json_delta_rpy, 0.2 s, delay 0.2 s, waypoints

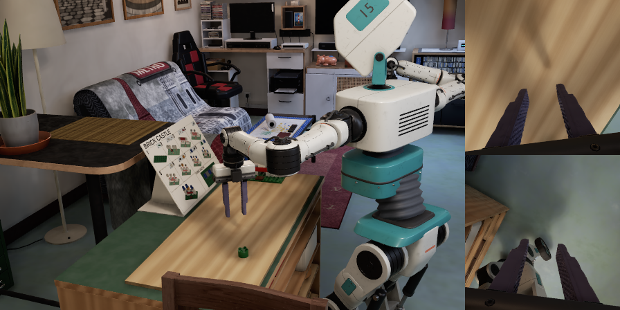R 280 -370 195, 0 0 -100, -63 -78 0, 44. L 267 471 83, 0 0 -100, -44 -90 0, 44. Base. Camera -897 1406 803, 74 -59 -33, -64 -77 -4

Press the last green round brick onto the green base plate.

{"right": {"position": {"x": -0.6, "y": -0.3, "z": -0.1}, "rotation": {"roll": 0.2, "pitch": -0.1, "yaw": 0.6}}, "left": {"position": {"x": -41.2, "y": 54.2, "z": -12.1}, "rotation": {"roll": 0.3, "pitch": 0.5, "yaw": -7.6}}}
